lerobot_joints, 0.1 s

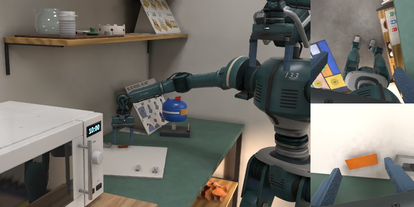R joints 35 77 -50 46 -87 73 -103, 329 -710 49, 0 1 -100, 92 -39 0, 72. L joints 153 30 -111 97 -36 99 -119, 333 118 508, 0 0 -100, 0 -100 0, 110. Torso joints 492. Base. Camera 1262 796 619, -59 -78 -21, -80 60 2
{"right_j1.pos": 35.1, "right_j2.pos": 77.3, "right_j3.pos": -50.1, "right_j4.pos": 46.0, "right_j5.pos": -87.3, "right_j6.pos": 72.7, "right_j7.pos": -102.9, "right_grip.pos": 66, "left_j1.pos": 153.3, "left_j2.pos": 30.3, "left_j3.pos": -110.8, "left_j4.pos": 97.2, "left_j5.pos": -36.0, "left_j6.pos": 99.3, "left_j7.pos": -118.8, "left_grip.pos": 100, "t1.pos": 492.0, "forward.pos": 0.0, "left.pos": 0.0, "turn_left.pos": 0.0}

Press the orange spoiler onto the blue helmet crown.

{"right_j1.pos": 35.0, "right_j2.pos": 75.4, "right_j3.pos": -50.3, "right_j4.pos": 43.6, "right_j5.pos": -87.7, "right_j6.pos": 71.5, "right_j7.pos": -103.9, "right_grip.pos": 66, "left_j1.pos": 153.3, "left_j2.pos": 30.3, "left_j3.pos": -110.8, "left_j4.pos": 97.3, "left_j5.pos": -36.0, "left_j6.pos": 99.3, "left_j7.pos": -118.8, "left_grip.pos": 100, "t1.pos": 492.0, "forward.pos": 0.0, "left.pos": 0.0, "turn_left.pos": 0.0}
